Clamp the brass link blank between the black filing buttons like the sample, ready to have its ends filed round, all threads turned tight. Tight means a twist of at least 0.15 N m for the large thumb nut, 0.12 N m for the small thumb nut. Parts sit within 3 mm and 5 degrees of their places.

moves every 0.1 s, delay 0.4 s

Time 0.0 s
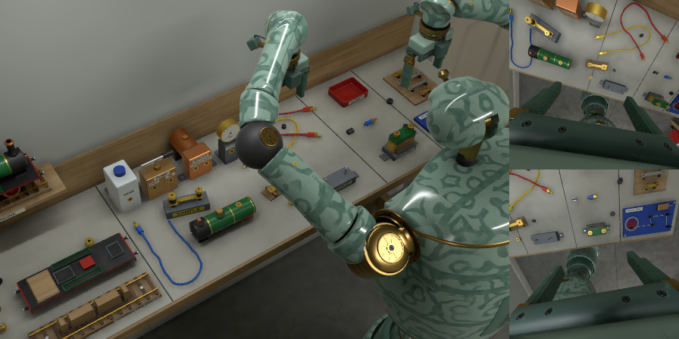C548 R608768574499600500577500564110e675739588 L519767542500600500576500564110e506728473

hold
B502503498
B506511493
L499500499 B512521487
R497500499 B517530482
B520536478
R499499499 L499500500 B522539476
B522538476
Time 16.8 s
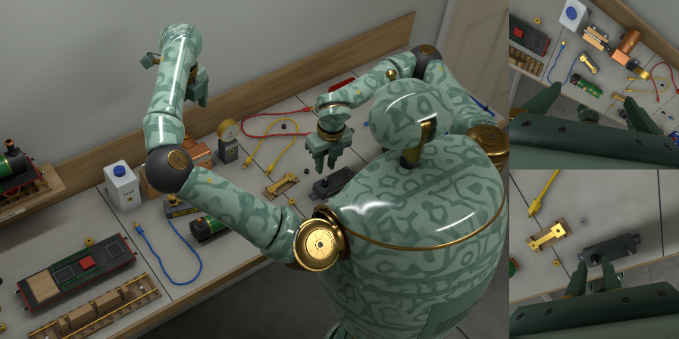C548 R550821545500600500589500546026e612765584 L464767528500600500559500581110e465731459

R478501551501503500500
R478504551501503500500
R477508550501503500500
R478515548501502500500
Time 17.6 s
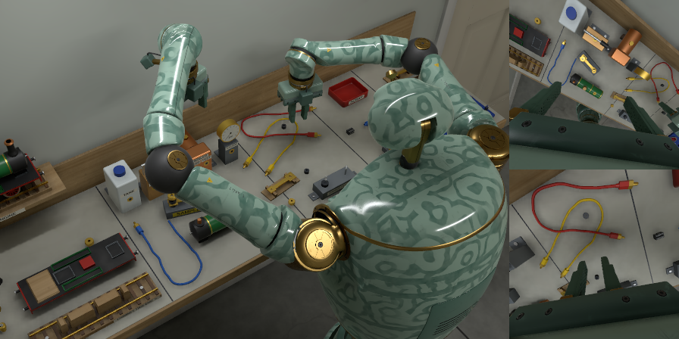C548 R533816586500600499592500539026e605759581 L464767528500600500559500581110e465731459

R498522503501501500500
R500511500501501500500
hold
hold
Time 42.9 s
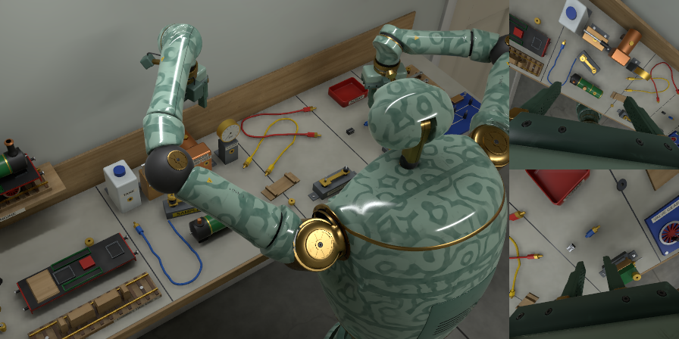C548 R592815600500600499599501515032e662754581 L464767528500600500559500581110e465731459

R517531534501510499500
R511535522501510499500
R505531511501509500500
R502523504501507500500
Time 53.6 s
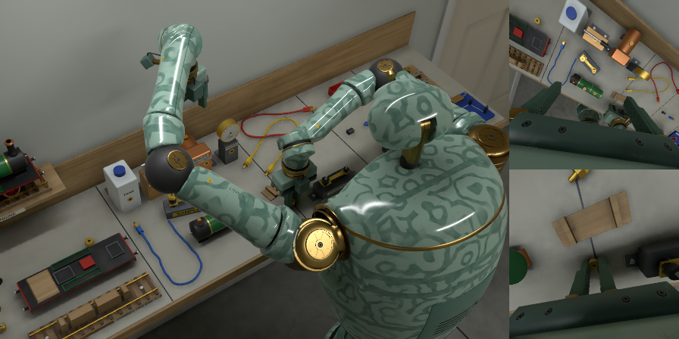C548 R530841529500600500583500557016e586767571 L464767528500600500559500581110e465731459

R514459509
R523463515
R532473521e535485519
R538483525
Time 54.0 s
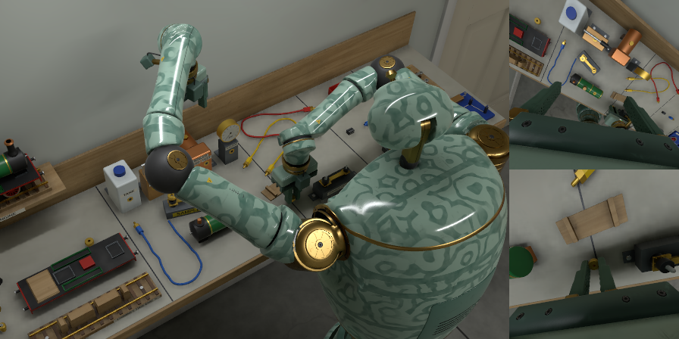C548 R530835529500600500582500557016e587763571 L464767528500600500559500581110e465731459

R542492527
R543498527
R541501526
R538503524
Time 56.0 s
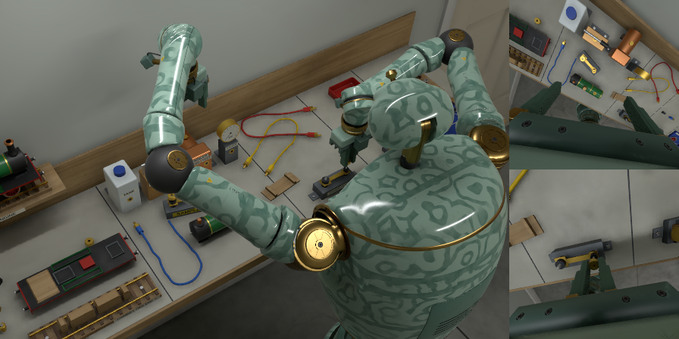C548 R567824550500600500583500556016e628755586 L464767528500600500559500581110e465731459

R501505500
R500504499
hold
R500501500
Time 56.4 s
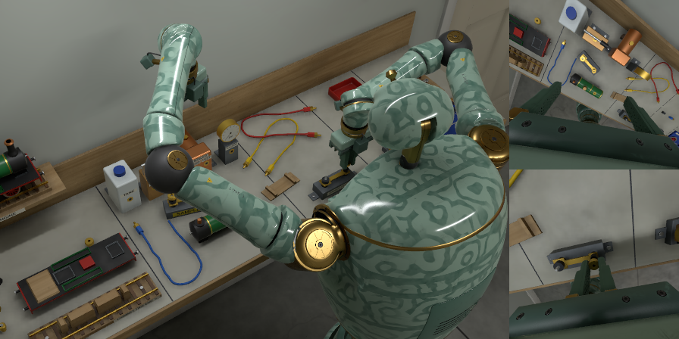C548 R567826550500600500582500557016e628756586 L464767528500600500559500581110e465731459

hold
hold
R500501500500523500500
R500501500500545500500
R500501500500556500500
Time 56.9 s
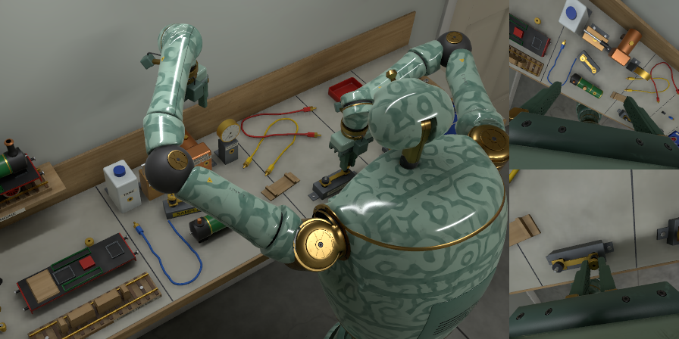C548 R567827550500600500583500556016e628757586 L464767528500600500559500581110e465731459

R500501500500558500500
R500501500501559500500
R500501500501554500500
R500501500500535500500
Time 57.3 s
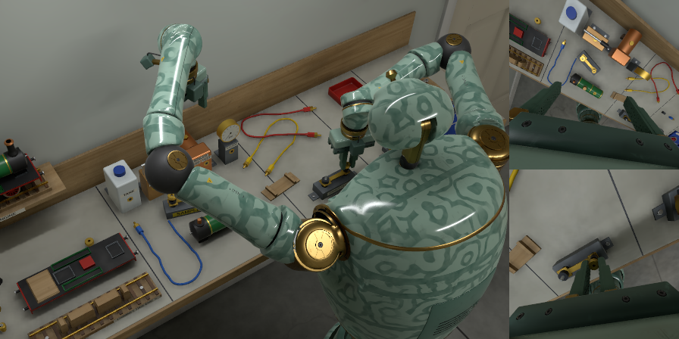C548 R567827550500600500598500520016e628759586 L464767528500600500559500581110e465731459

R500501500500514500500
R500501500500503500500
hold
R500500500
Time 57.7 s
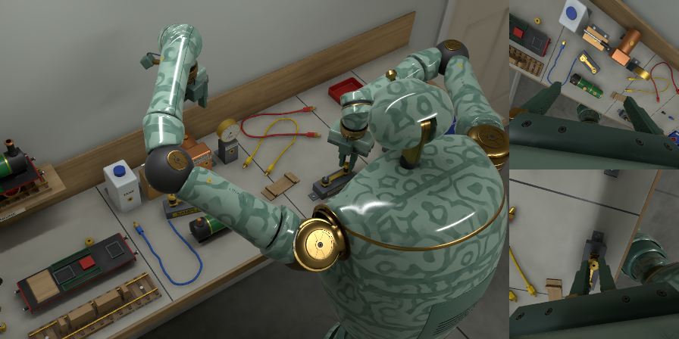C548 R566827550500600500584500446016e628764587 L464767528500600500559500581110e465731459

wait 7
R500500500500500500510
R500500500500500500504
hold
R504500502
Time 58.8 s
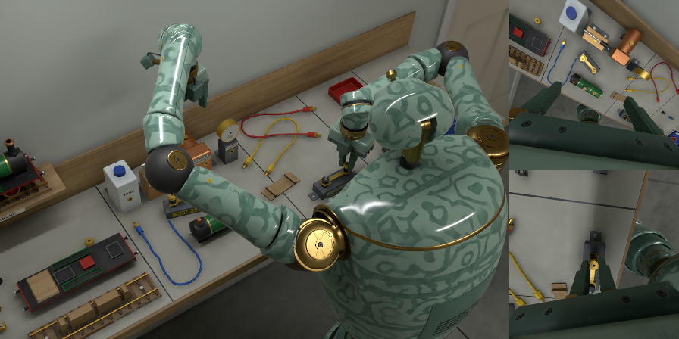C548 R566827550500600500581500441016e628765587 L464767528500600500559500581110e465731459

R510501506
R509501509
R501501508
R492500499
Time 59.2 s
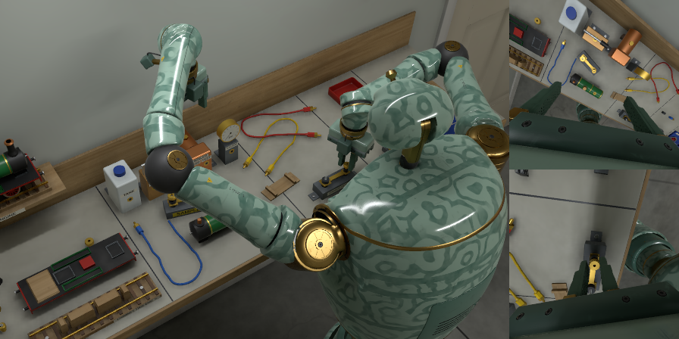C548 R566827550500600500581500441020e628765587 L464767528500600500559500581110e465731459

R485500485
R487500480
R496499486
R507499500
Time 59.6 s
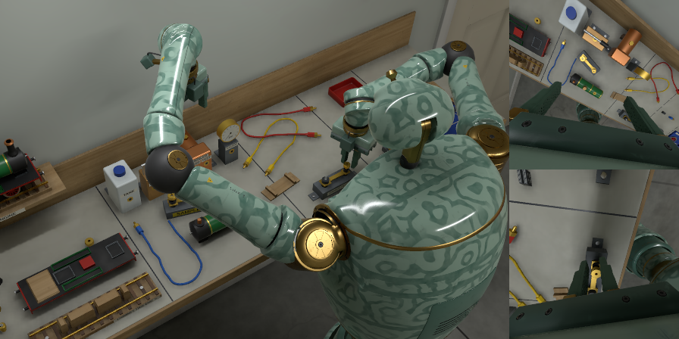C548 R568828553500600500581500441020e632765587 L464767528500600500559500581110e465731459

R516500514
R513500518
R504500513
R493500500
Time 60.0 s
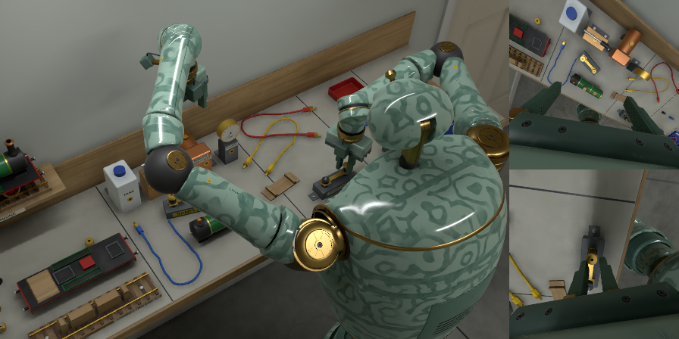C548 R565828548500600500581500441020e625765587 L464767528500600500559500581110e465731459

R485500485
R487499480
R496499486
R507499499
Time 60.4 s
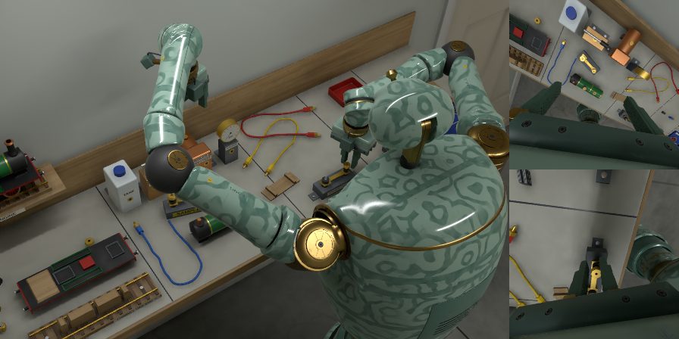C548 R568828554500600500581500441020e632765587 L464767528500600500559500581110e465731459

R516500514
R513500518
R504500513
R493500500
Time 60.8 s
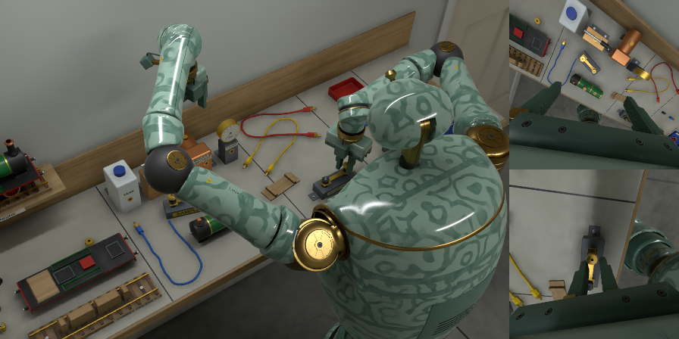C548 R565828548500600500581500441020e625765587 L464767528500600500559500581110e465731459

R485500486
R487500481
R496499486
R507499499
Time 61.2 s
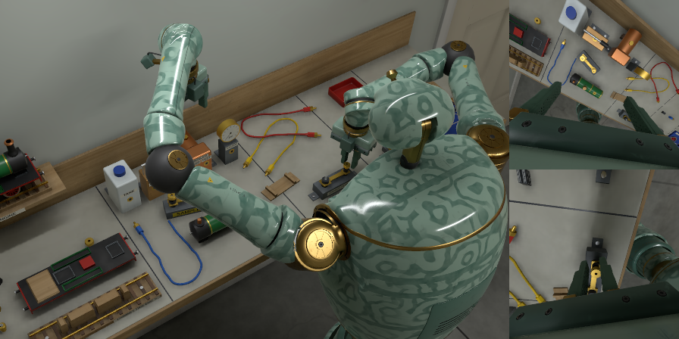C548 R568828553500600500581500441020e632765587 L464767528500600500559500581110e465731459

R515500514
R513500518
R504500513
R493500500
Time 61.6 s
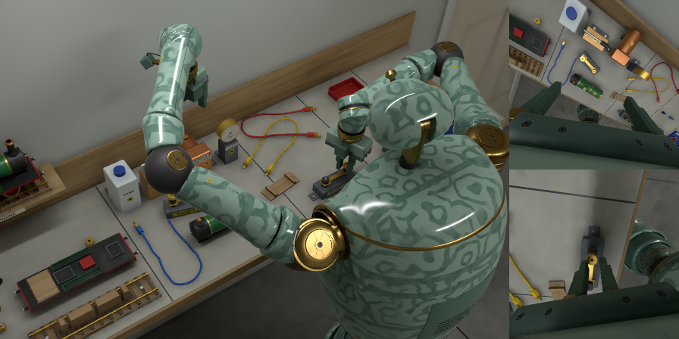C548 R565828548500600500581500441020e625765587 L464767528500600500559500581110e465731459

R485500485
R487499481
R496499486
R508500499
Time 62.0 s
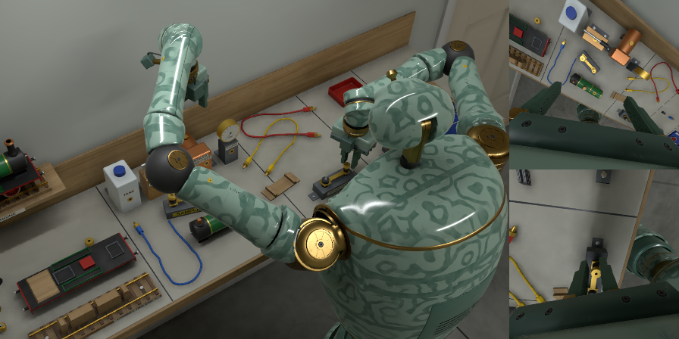C548 R568828553500600500581500441020e632765587 L464767528500600500559500581110e465731459

R516500514
R513500519
R504500513
R492500500
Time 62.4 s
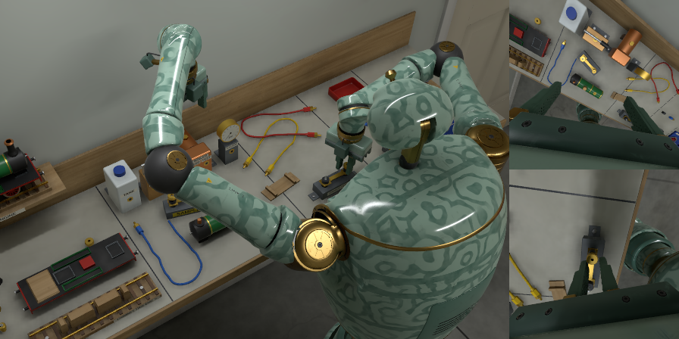C548 R565828547500600500581500441020e625765587 L464767528500600500559500581110e465731459

R485499485
R487499481
R496499486
R507500499
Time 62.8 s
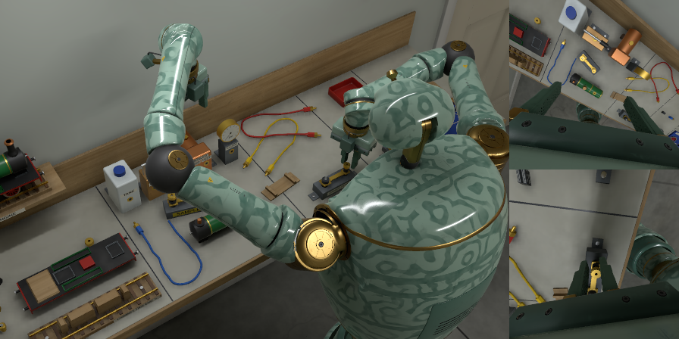C548 R568828553500600500581500441020e632765587 L465767528500600500559500581110e465731459

R516500514
R513500519
R504500514
R493500500
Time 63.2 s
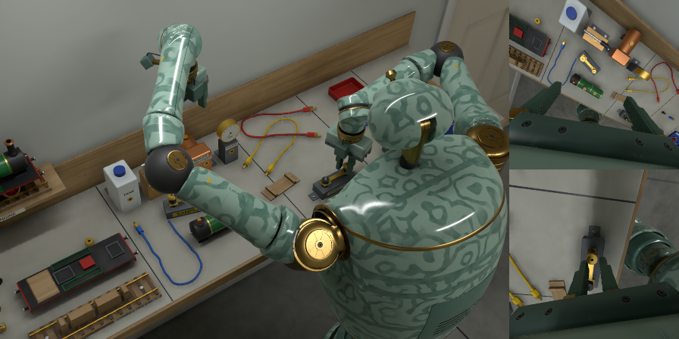C548 R565828547500600500581500441020e625765587 L464767528500600500559500581110e465731459

R485500485
R487499480
R496499486
R508499499
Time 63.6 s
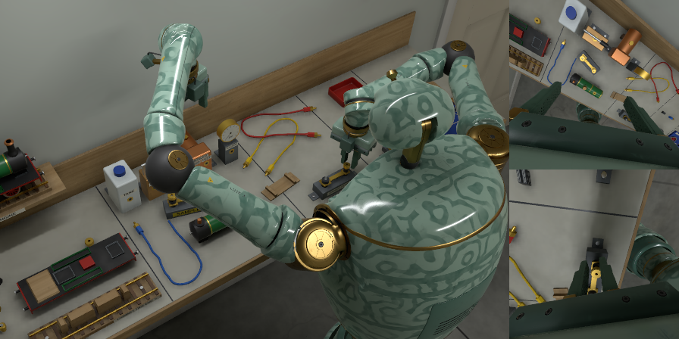C548 R568828554500600500581500441020e632765587 L464767528500600500559500581110e465731459

R516500514
R513500518
R504500513
R493500500
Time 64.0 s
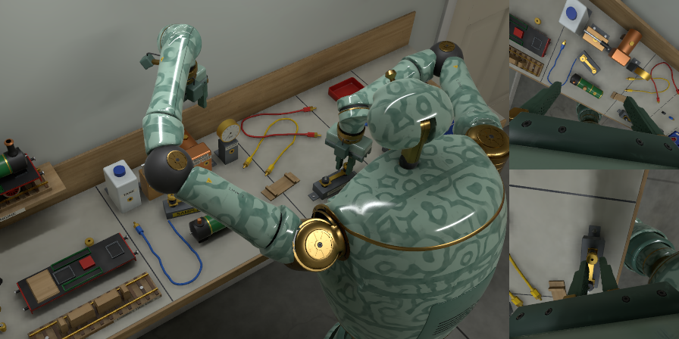C548 R565828548500600500581500441020e625765587 L464767528500600500559500581110e465731459

R485500486
R487500481
R496499486
R508499499
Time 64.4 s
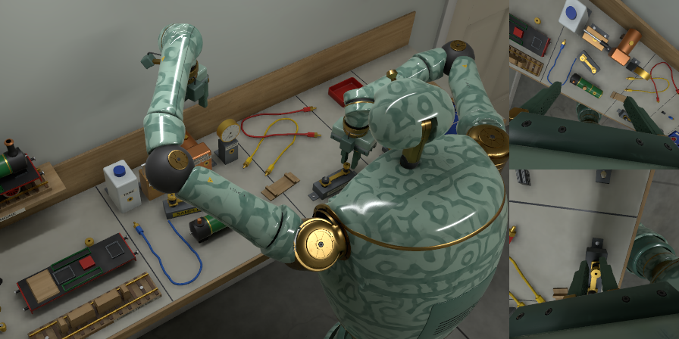C548 R568828553500600500581500441020e632764587 L464767528500600500559500581110e465731459

R516500514
R513500518
R504500513
R493500500
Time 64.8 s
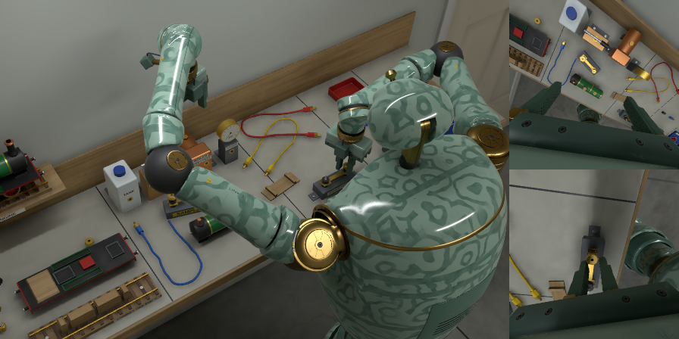C548 R565828547500600500581500441020e625765587 L464767528500600500559500581110e465731459

R485499486
R487499481
R496499486
R503500496
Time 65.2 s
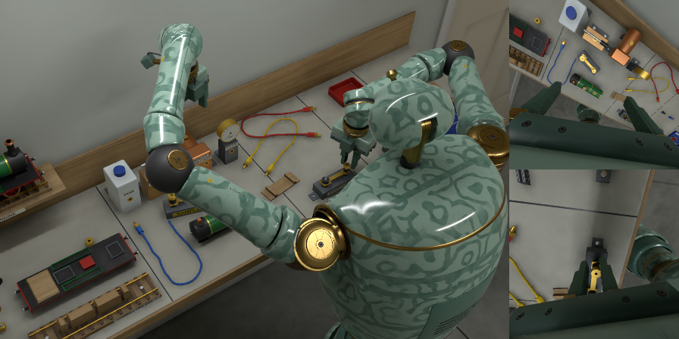C548 R568828553500600500581500441020e632765587 L464767528500600500559500581110e465731459

R507500507
R505500511
hold
hold
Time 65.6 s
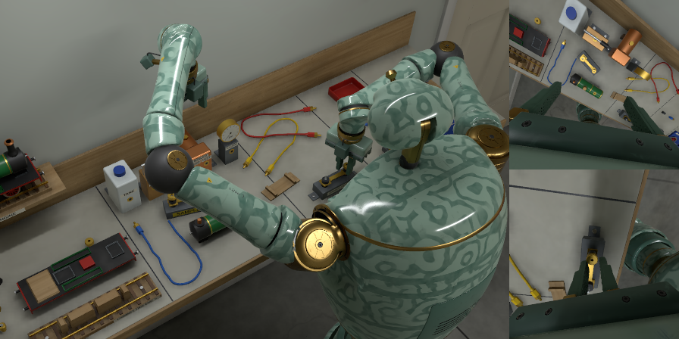C548 R565828547500600500581500441020e625765587 L464767528500600500559500581110e465731459

R500499499
R501499499500500500480
R501499500500507500500
R500500500500519500500
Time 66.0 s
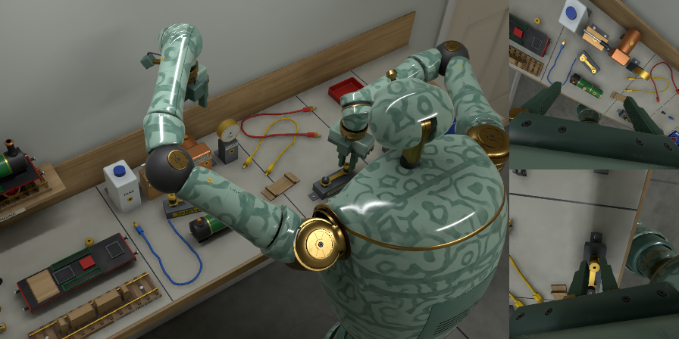C548 R567828551500600500581500441020e628765587 L464767528500600500559500581110e465731459

R500500500500527500500
R500500500500492500500
hold
hold
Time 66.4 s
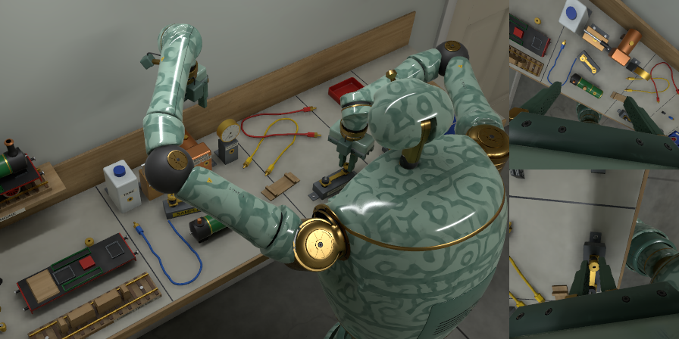C548 R567828550500600500577500436017e628765587 L464767528500600500559500581110e465731459

hold
hold
R500499500500499500513 L500500500500500500460
L500500500500500500460
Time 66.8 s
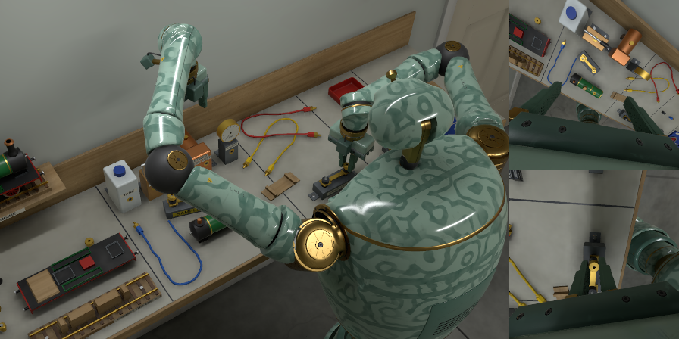C548 R567828550500600500578500437017e628765587 L464767528500600500559500581110e465731459

L500499500500500500460
R501500499 L501499499500500500464
hold
hold
R500494500 L497502498
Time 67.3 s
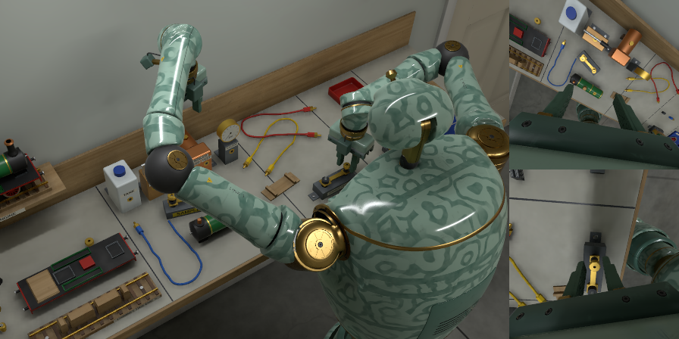C548 R567828551500600500578500438030e628765587 L464767528500600500559500581070e465731459

R500483500 L490508494500502500500
R502471501500503500500 L480515488500504500500
R506460503500509500500 L471523482500505500500
R514458509500514500500 L466528479500505500500
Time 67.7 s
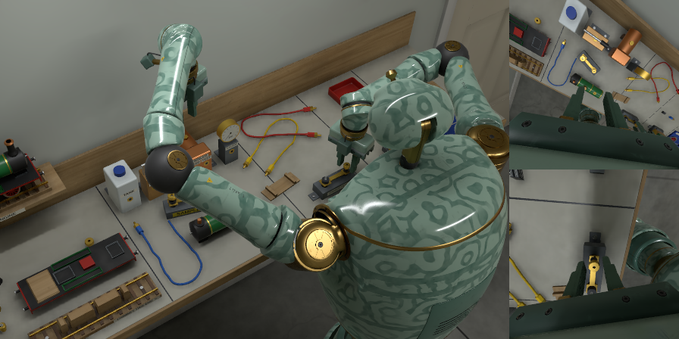C548 R567828550500600500578500438030e628765587 L464767528500600499559500581034e465731459

R525464517500516500500 L464530478500505500500
R535473523500516499500 L463530478500505500500
R540480526500516499500 L463531478500505501500
R541485527500516499500 L463532478501505501500
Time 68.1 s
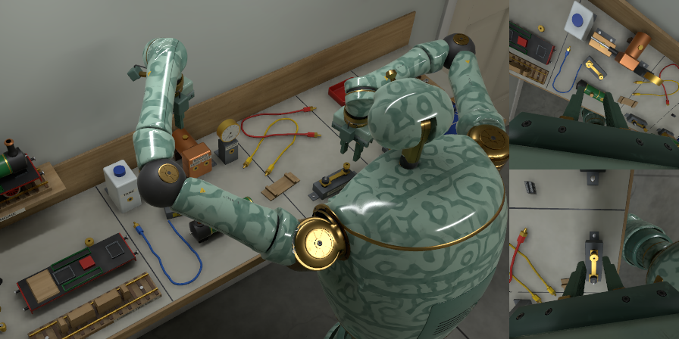C548 R568815551500600500573500432030e631759587 L455775523500600499563500578034e461736454

R542489527500516499500 L464533478501505501500
R543492528501516499500 L464533479500505500500
R544495529501516499500 L464534479500504500500
R543497529500516499500 L465535480500504501500
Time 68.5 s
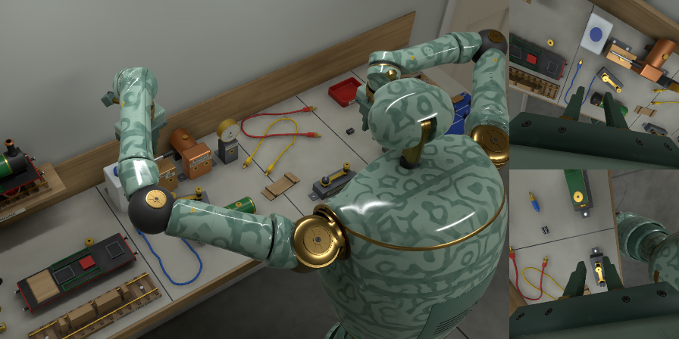C548 R581805559500600500558500418030e649753584 L441786515501600499568500573034e457747447

R543497529500516499500 L465536480500505501500
R540498526500516499500 L467537481500505501500
R534499522501516499500 L468539481501505501500
R524501515501513499500 L471540483501505501500
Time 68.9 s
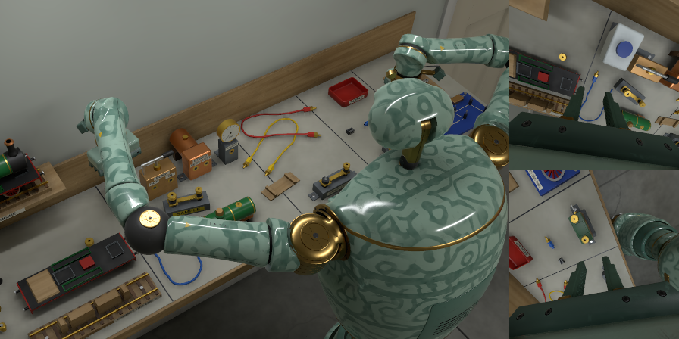C548 R600801572500600500535500406030e670755577 L424802505501600500573499568034e455756442

R512501507500507499500 L476539487500505501500
R503500503 L484535492500505501500
R500500501 L491527497501504500500
L497517499501503500500
